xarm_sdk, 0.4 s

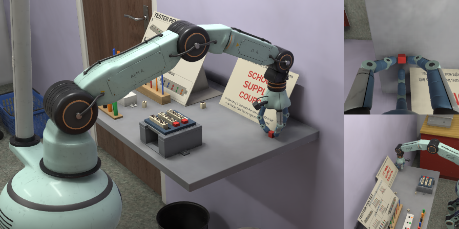R 659 -77 24, 0 0 -100, 47 88 0, 29, tips 0 -22 146, 20 12 147, -20 11 147. Base. Camera -531 -1244 868, 50 75 -43, 82 -57 -4
arm.set_servo_cartesian([658.6, -77.0, 24.0, -179.8, -0.2, 152.2])
arm.set_gripper_position(175)
arm.move_thumb(0.0, -22.2, 146.2)
arm.move_index(19.8, 11.6, 147.1)
arm.move_middle(-19.7, 11.2, 146.7)
base.move(0.0, 0.0, 0.0)

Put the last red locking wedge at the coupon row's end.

arm.set_servo_cartesian([658.8, -77.0, 24.3, -179.9, -0.1, 152.2])
arm.set_gripper_position(110)
arm.move_thumb(0.0, -18.2, 147.2)
arm.move_index(14.8, 8.6, 147.1)
arm.move_middle(-14.7, 8.2, 146.7)
